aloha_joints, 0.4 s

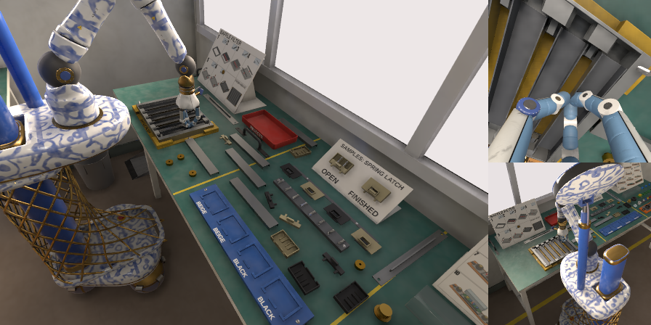R joints -10 38 -21 120 28 28 56, 443 -55 27, -2 1 -100, 1 -100 -1, 0, tips 0 -7 146, 5 4 145, -5 4 146. Torso joints 592. Base. Camera 89 -990 677, 43 62 -66, 85 -53 6
[-0.172, 0.659, -0.374, 2.095, 0.495, 0.497, 0.984, 0.00, 0.000, -0.007, 0.146, 0.005, 0.004, 0.145, -0.005, 0.004, 0.146, 0.592, 0.000, 0.000, 0.000]

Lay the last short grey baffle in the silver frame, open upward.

[-0.159, 0.679, -0.357, 2.093, 0.509, 0.476, 0.972, 0.11, 0.000, 0.011, 0.134, -0.016, -0.010, 0.129, 0.016, -0.009, 0.129, 0.592, 0.000, 0.000, 0.000]
